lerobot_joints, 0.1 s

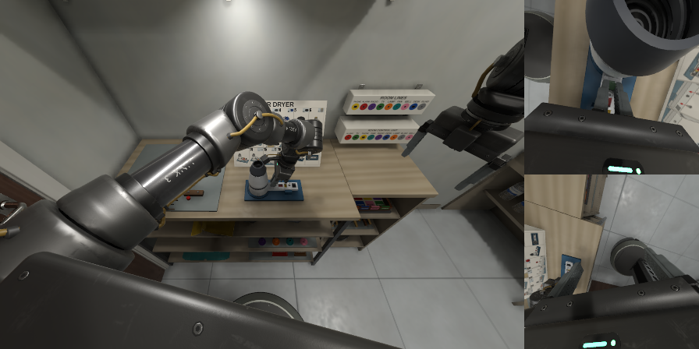R joints 141 35 -133 111 -68 34 -157, 484 -310 342, 0 0 -100, -73 -69 0, 110. L joints 94 -18 -140 51 -69 31 -100, 581 68 60, -7 30 -95, 98 21 0, 11. Torso joints 749. Base. Camera 125 16 641, 64 14 -76, 21 -98 0
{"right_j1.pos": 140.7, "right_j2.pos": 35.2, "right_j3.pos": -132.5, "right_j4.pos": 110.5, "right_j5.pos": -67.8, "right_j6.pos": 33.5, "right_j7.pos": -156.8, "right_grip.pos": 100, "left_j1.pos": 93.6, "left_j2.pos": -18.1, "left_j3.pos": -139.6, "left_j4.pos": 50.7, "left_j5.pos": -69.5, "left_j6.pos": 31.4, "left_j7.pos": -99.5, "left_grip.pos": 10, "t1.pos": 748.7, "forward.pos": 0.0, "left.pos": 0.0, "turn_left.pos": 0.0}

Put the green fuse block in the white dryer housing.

{"right_j1.pos": 140.9, "right_j2.pos": 35.1, "right_j3.pos": -132.5, "right_j4.pos": 110.4, "right_j5.pos": -67.9, "right_j6.pos": 33.8, "right_j7.pos": -156.9, "right_grip.pos": 100, "left_j1.pos": 92.5, "left_j2.pos": -17.6, "left_j3.pos": -137.7, "left_j4.pos": 49.7, "left_j5.pos": -71.2, "left_j6.pos": 29.5, "left_j7.pos": -100.9, "left_grip.pos": 7, "t1.pos": 746.6, "forward.pos": 0.1, "left.pos": 0.0, "turn_left.pos": 0.0}
